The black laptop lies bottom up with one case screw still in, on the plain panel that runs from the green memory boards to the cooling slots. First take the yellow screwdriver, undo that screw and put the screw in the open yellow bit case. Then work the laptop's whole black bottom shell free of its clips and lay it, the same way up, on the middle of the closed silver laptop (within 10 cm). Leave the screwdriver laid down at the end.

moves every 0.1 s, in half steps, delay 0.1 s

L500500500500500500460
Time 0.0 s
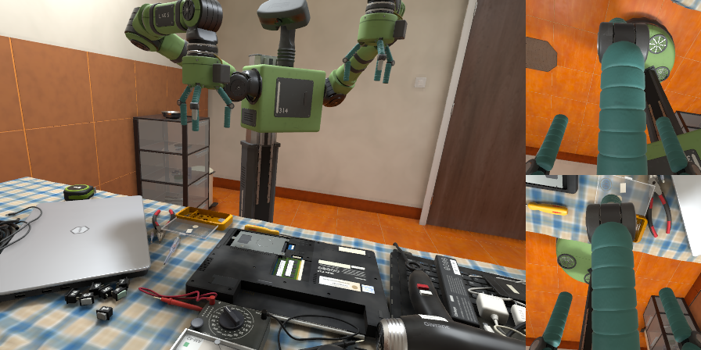C516 R468520415500600500411500454102e420463466 L566489440500600500411500454102e593447503

L498504498500492500460
L492512496498482500460
L484526491498460502460
L474542489496436504466
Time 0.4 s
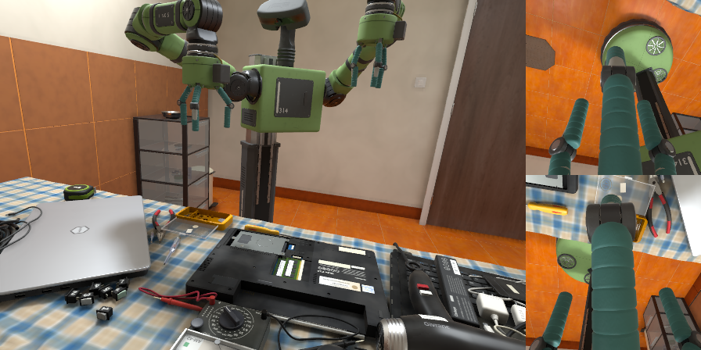C516 R468520415500600500411500454102e420463466 L565490440500600500414500450055e593447503

L465558483494408506500
L455570480492384508500e484494497
L451580476492368510500e474492497
L447584476492360512500
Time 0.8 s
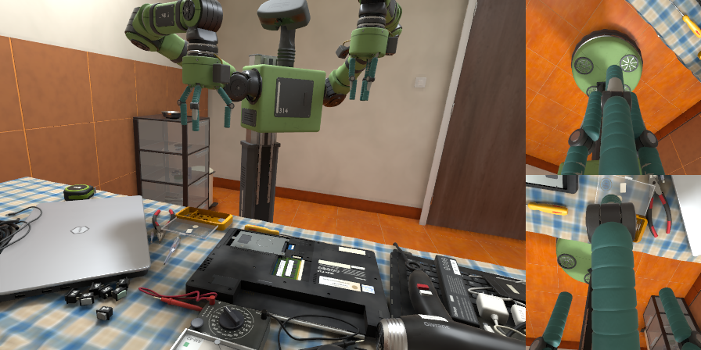C516 R468520415500600500411500454102e420463466 L560499437498600496447496416024e592447502

L447586474493358514500
L447586474493358516500
L447586474493358518500
L447586474493358520500e459510480
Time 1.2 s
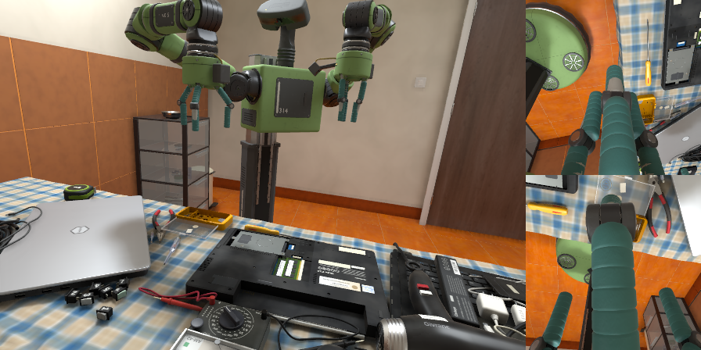C516 R468520415500600500411500454102e420463466 L552512433497599490519491402024e586446501

L447586474493358522500e473524473
L447586474495358526500e483538467
L447586474495358528500e491550464
L447586474495360530500e491556462
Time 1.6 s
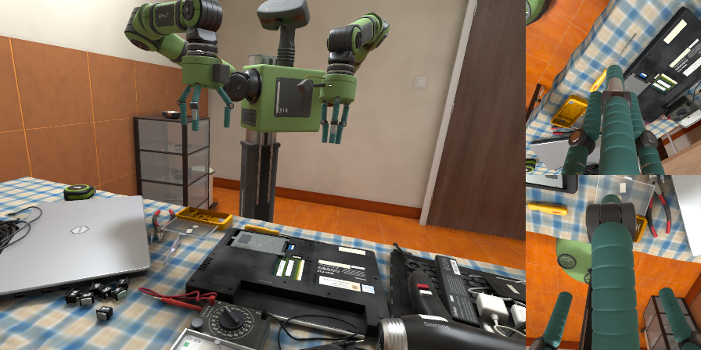C516 R468520415500600500411500454102e420463466 L543525429495599484582495443024e581449497

L447586474497360532500e491560462
L445586474497360534500e489566460
L445586474499360536500e489574460
L445586474501360536500e485584459
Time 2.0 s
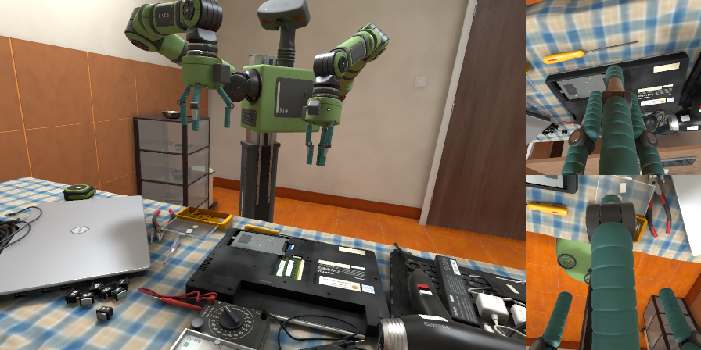C516 R468520415500600500411500454102e420463466 L535539425494597478599510513024e579458491

L447588474503362536500e481592461
L449588474505368534500e477596467
L453590476505382530500e475602471
L461592475503402526500e473610473
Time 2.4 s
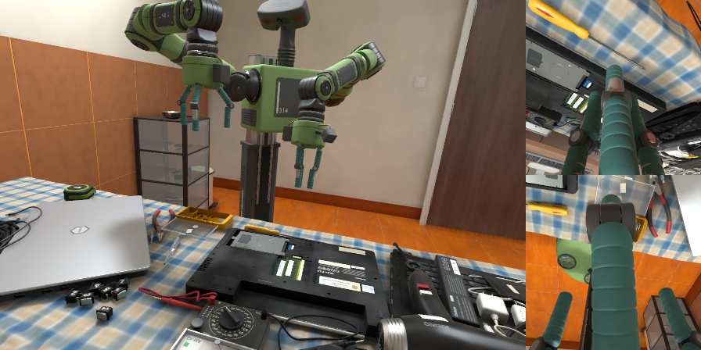C516 R468520415500600500411500454102e420463466 L527552421493596475562524575024e576472485

L471592475503430518500e473608481
L481588477502456512500e474598487
L489574480e478578493
L493556486500490504500
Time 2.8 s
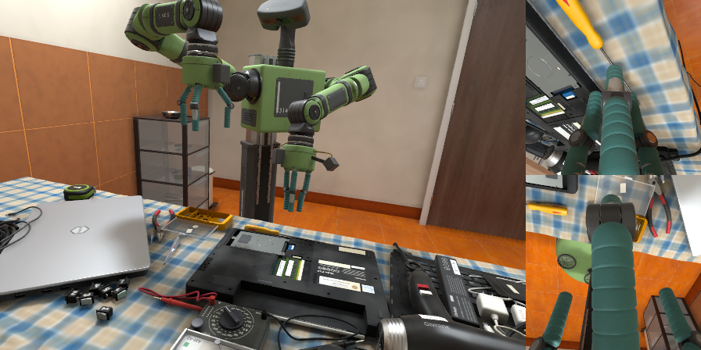C516 R468520415500600500411500454102e420463466 L522566417493596474527527592024e572489481

L496534490
L498518496
hold
hold
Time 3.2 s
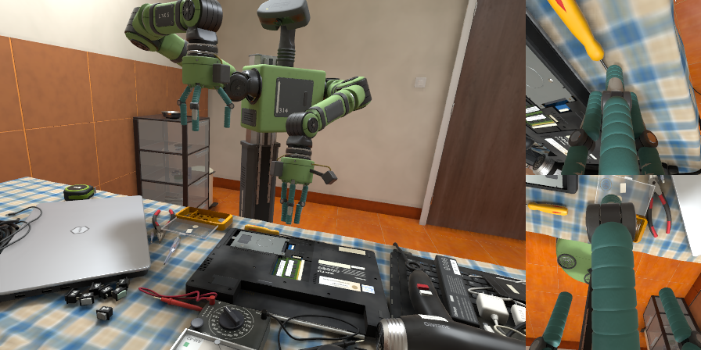C516 R468520415500600500411500454102e420463466 L522572416493596474524527593024e570496481

hold
L500510496
L500518492
L498532488498500498500e488542504
L499538486e488562506
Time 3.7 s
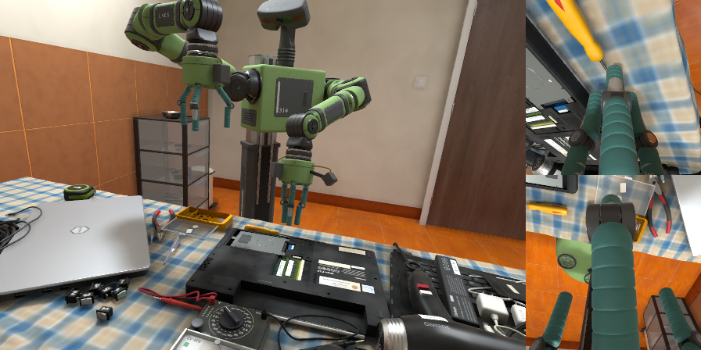C516 R468520415500600500411500454102e420463466 L522573415493596474524527593024e569497481

L498538488e490572508
L500532490e492568510
L502524494e494550508
L502514496e498536508
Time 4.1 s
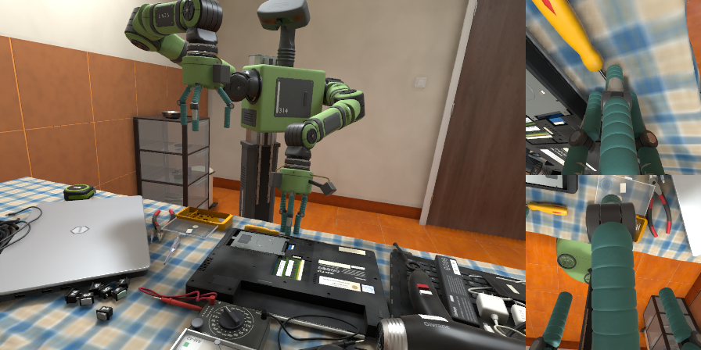C516 R468520415500600500411500454102e420463466 L521579413493596473525528593024e567507482

L502508498
hold
hold
hold
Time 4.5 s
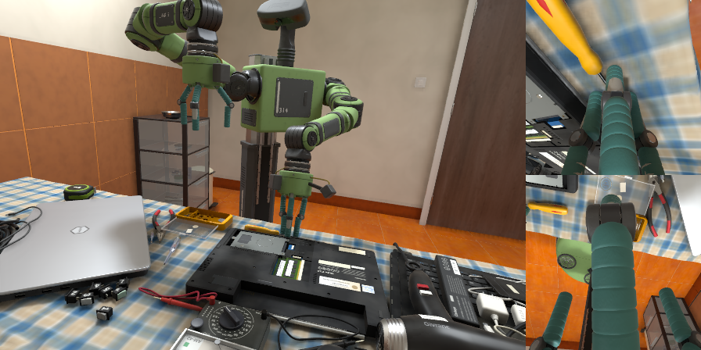C516 R468520415500600500411500454102e420463466 L521580413493596473524528593024e567511483

hold
L502508498500500500476
hold
hold
hold
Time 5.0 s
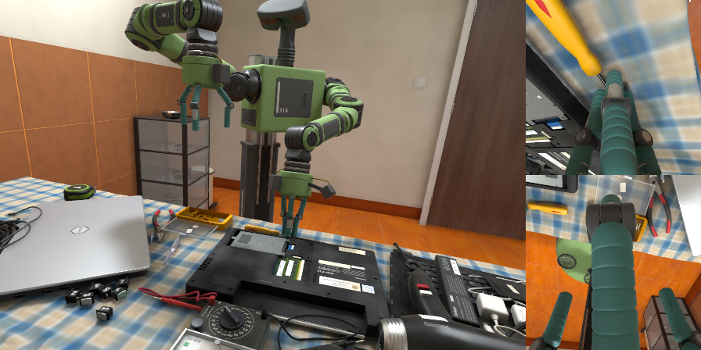C516 R468520415500600500411500454102e420463466 L522580413493596473524528593008e567511483

hold
hold
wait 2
R500500498500500500460 L502498500
R500500498500500500460 L502490500
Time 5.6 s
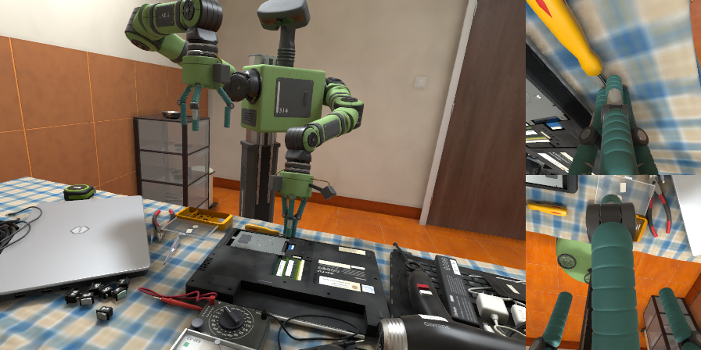C516 R468520415500600500411500454102e420463466 L522580413493596473524528593006e567511483

R500500500500500500460 L502476500
R500500500500500500460 L500460498
R500500502500500500482 L502446500502500506500
L508438500505500514500
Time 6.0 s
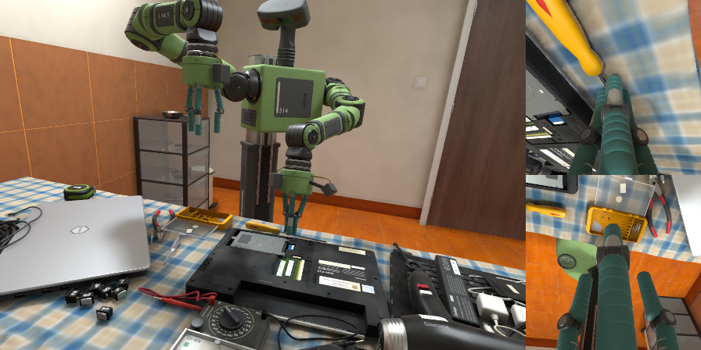C516 R468520414500600500411500454045e420463466 L522578413493596473524528593006e568510482

L516436501507500524500
L522438501511500534500
L526442501511500540500
L530442501512500546500
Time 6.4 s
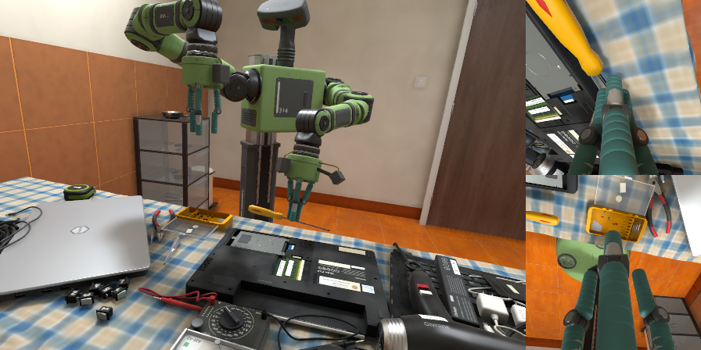C516 R468520415500600500411500454042e420463466 L523568413484596476522527594006e575506482

L532444501512500548500
L532444501514500551500
L534444499514500551500
L534442499514500551500
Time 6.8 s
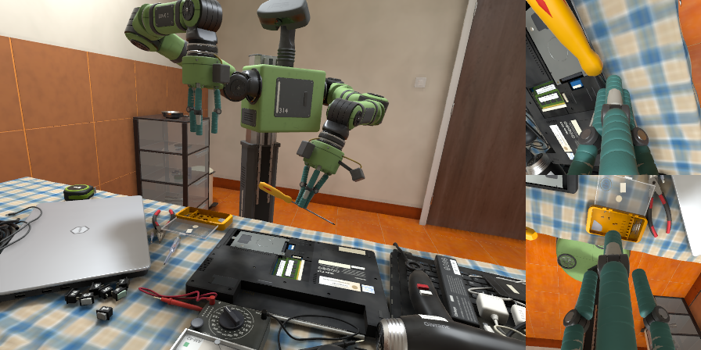C516 R468520415500600500411500454042e420463466 L528559413460590482515526595006e586507484

L534442499512500550500
L532442501512500550500
L530448501512500546500
L528454501511500540500
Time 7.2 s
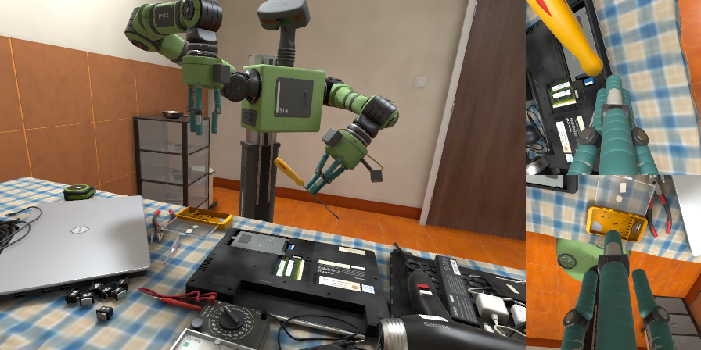C516 R468520415500600500411500454042e420463466 L533550413438577488508522597006e592509486

L522464499509500532500
L514474501505500522500
L508486500
L502492500502500506500
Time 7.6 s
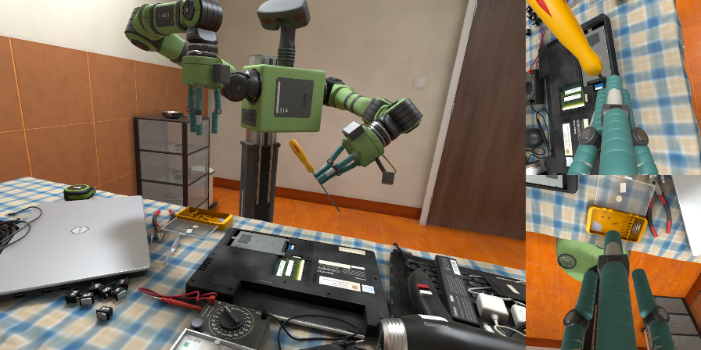C516 R468520415500600500411500454042e420463466 L537544413424564492504518598006e594510487

hold
hold
hold
L500500500
